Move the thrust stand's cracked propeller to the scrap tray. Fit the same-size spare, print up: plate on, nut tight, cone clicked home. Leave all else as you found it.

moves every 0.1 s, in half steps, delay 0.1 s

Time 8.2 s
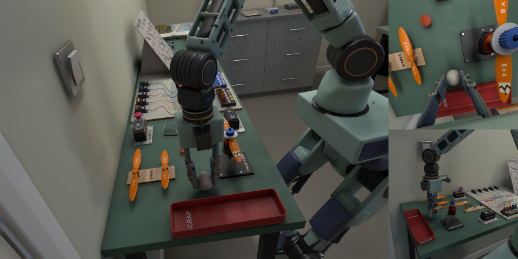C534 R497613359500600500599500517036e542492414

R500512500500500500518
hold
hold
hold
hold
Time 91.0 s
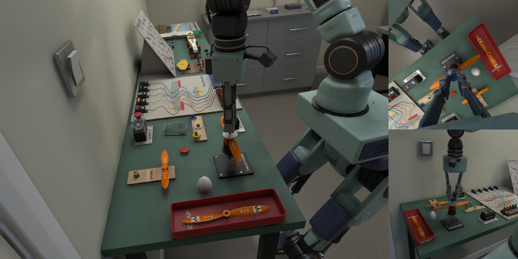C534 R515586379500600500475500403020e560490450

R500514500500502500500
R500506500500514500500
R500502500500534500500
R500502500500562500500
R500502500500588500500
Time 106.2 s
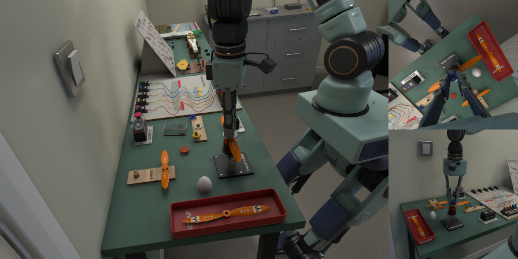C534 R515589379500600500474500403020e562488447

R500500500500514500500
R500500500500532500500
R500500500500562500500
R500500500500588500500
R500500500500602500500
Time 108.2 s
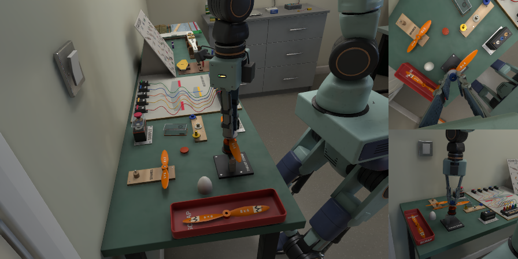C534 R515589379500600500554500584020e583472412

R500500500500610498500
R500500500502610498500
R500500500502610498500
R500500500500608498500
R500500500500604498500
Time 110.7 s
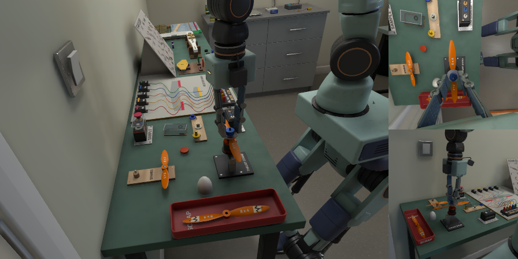C534 R515589379500600500586500551030e582472412

R500500500498390500500
R500500500500390500500e493500513
R500500500500390500500
R500500500500388500500
R500502500500388500500
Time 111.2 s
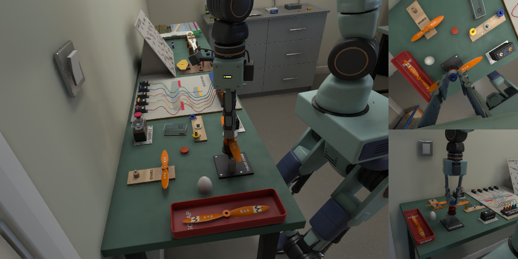C534 R515589379500600500510500599030e581472414

R500500500500390500500e492504517
R500500500498390500500
R500500500498390500500
R500500500500388500500
R500500500500390500500e481508534
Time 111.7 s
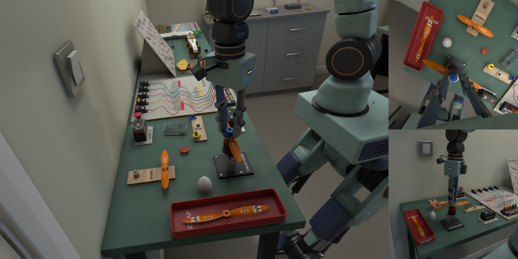C534 R515589379500600500419500559030e580473418

R502500500500390500500
R500500502500390500500e473516552
R500500500500390500500
R500500500500392500500
R500500500500392500500
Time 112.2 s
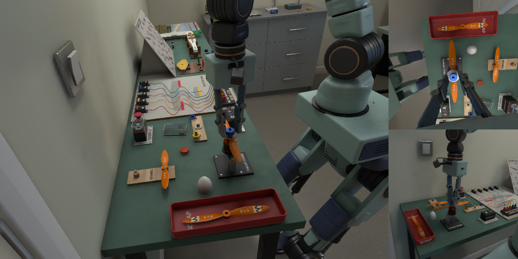C534 R515589379500600500409500459030e573477430

R500500500500396498500
R500500500500404498500
R500502500500426500500
R500502500500454500500
R500500500500478500500
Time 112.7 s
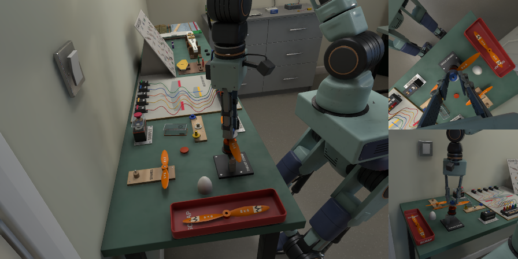C534 R515589379500600500469500405030e563486444

R500500500
hold
R500500500498500500470
R500500500
hold
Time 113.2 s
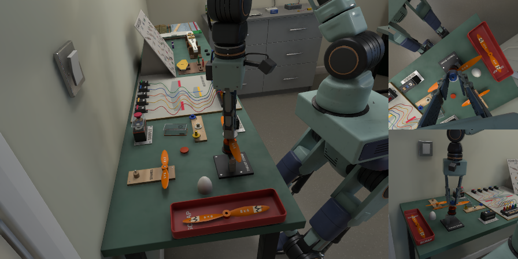C534 R515589379500600500475500403021e562487446

hold
hold
hold
R500500500500504500500
R500500500500516500500
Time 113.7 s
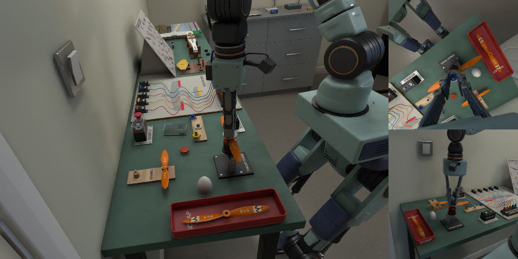C534 R515589379500600500475500403020e562487446

R500500500502532500500
R500500500502562500500
R502500500500588500500
R502500498502602500500
R500500498502606498500
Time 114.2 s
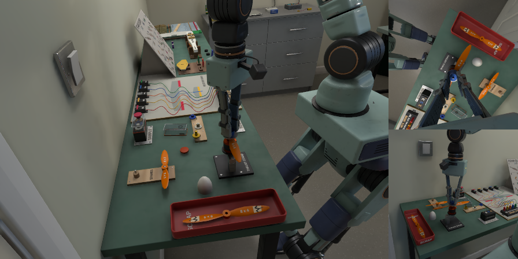C534 R515589379500600500421499438020e570480436

R500500498502608498500e532474441
R500500498502610498500
R500500498502610498500
R500500498502610498500
R500500498500610500500e513492467
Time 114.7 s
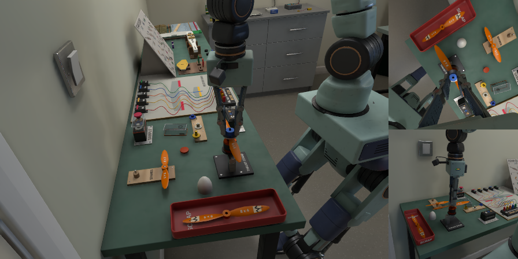C534 R515589379500600500404500527020e577474423

R500500498500610500500
R500500498500610498500
R500500498500608500500
R500500498500610500500
R500500500500610498500
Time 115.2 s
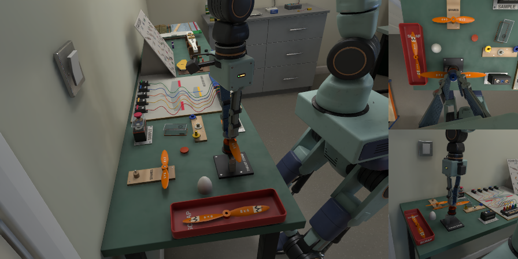C534 R515589379500600500474500597020e581473415

R500500500500610500500
R500500500502610500500
R500500500500610498500
R500500500500610500500
R500500500502608498500
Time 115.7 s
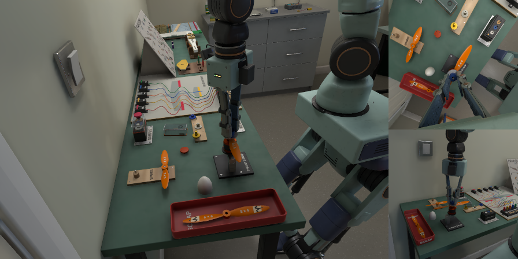C534 R515589379500600500571501571020e582472412

R500500500502610498500
R500500500502612498500
R500500500500610498500
R500500500500604498500
R500500500500598498500
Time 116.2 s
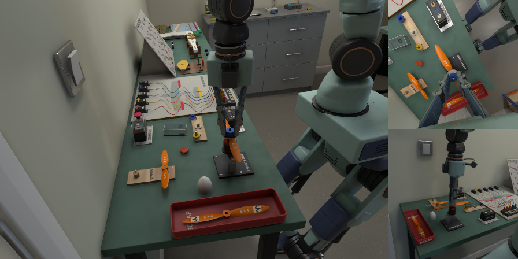C534 R515589379500600500597500476020e583472410

R500500500500572498500
R500500500500546498500e495502506
R500500500500524500500
hold
hold
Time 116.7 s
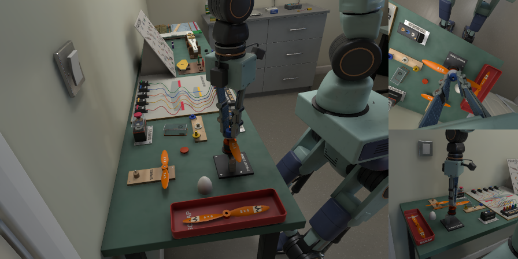C534 R515589379500600500574500432020e583472410

R500500500500500498510
hold
hold
hold
R500500500500496500500
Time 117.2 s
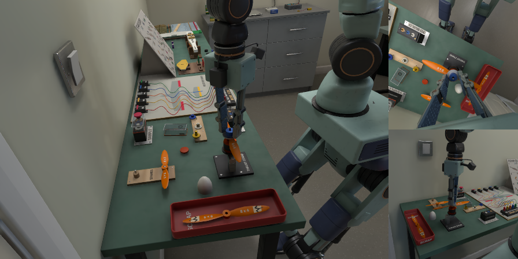C534 R515589379500600500574500432030e583472410

R500500500500484500500
R500500500500468500500
R500500500500440500500
R500500500500412500500
R500500500498398500500
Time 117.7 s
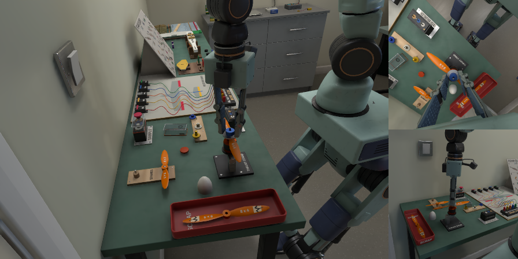C534 R515589379500600501596500471030e582472411

R500500500498392500500
R500500500500390500500
R500500500500390500500e497500510
R500500500498390500500
R500500502498390500500
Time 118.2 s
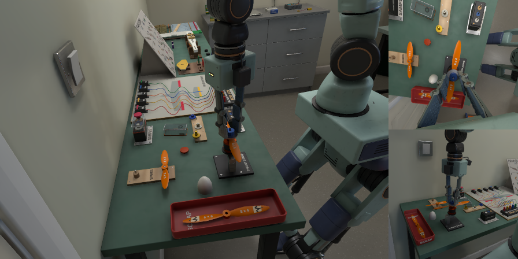C534 R515589379500600500581500559030e582472412

R500500498500388500500
R500500498500390500500e495502512
R500500500498390500500
R500500502498390500500
R500500500500390500500e493502515
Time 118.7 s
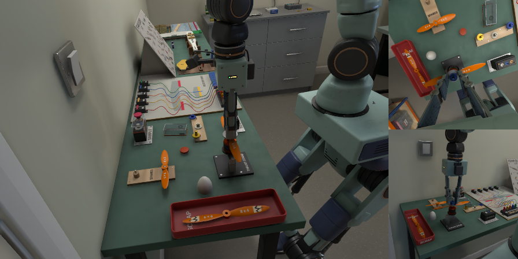C534 R515589379500600500489500599030e581473414

R500500500500390500500
R500500500500388500500
R500500500500388500500e487504527
R500500500500390500500
R500500502498390500500
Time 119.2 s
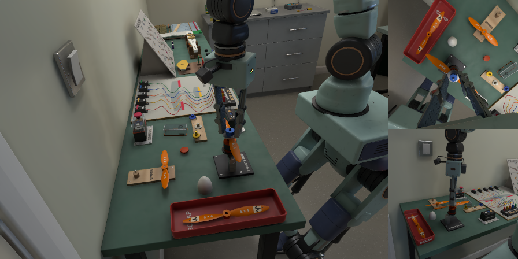C534 R515589379500600500405500531030e578474421

R502500500498390500500e476514548
R502500500500390500500
R500502500500390500500
R500502498500390500500
R500500500500394500500
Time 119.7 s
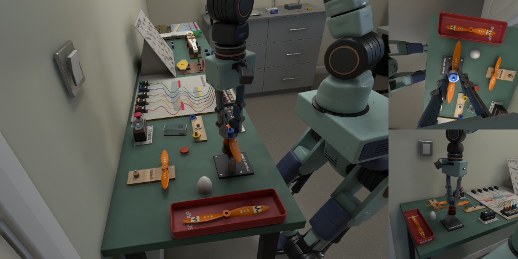C534 R515589379500600500425500434030e570479435

R500500500500404500500
R498500500500428500500
R500500500500454500500
R500500500500478500500
hold
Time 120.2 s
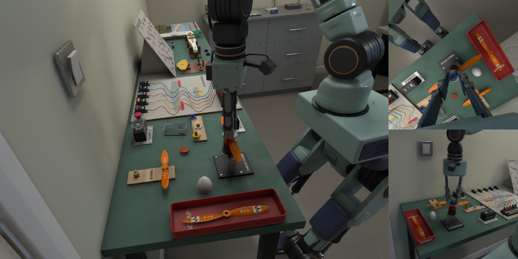C534 R515589379500600500474500403030e563485444

hold
R500500500500500500470
hold
hold
hold
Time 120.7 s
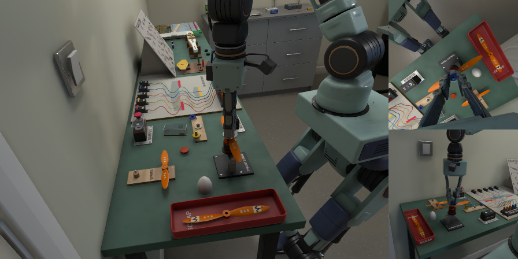C534 R515589379500600500475500403021e563486445

hold
hold
R500500500500504500500
R500500500500516500500
R500500500500532500500
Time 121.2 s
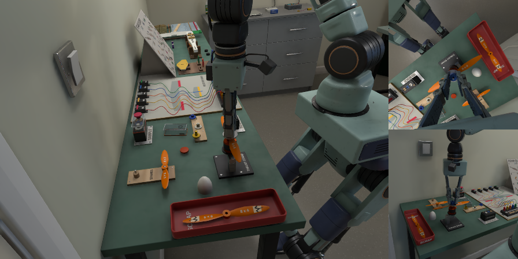C534 R515589379500600500470500405020e564485444

R500500500500560500500
R500500500500586500500
R500500500500602500500
R500500498500608500500
R500500498502610500500
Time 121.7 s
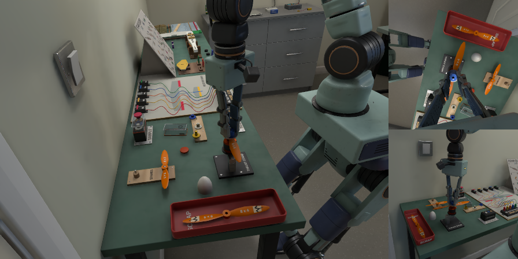C534 R515589379500600500410500456020e572477431

R500500498502610500500e529482446
R500500498500608500500
R500500498500608500500
R500500498502608500500
R500500498500610498500
